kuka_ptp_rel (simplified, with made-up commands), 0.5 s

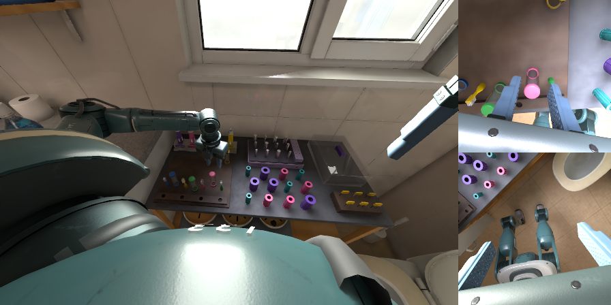R joints 133 39 -95 113 -51 98 -105, 328 -129 468, 0 0 -100, 0 -100 0, 110. L joints 60 65 -78 112 73 -81 56, 397 302 121, 1 0 -100, 16 -99 0, 37. Torso joints 446. Base. Head 32 47. Camera 97 42 605, 58 36 -73, 53 -85 0

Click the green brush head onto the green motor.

L: PTP_REL {A1 -2.85, A2 -3.85, A3 0.01, A4 5.80, A5 -4.27, A6 -1.64, A7 24.48}
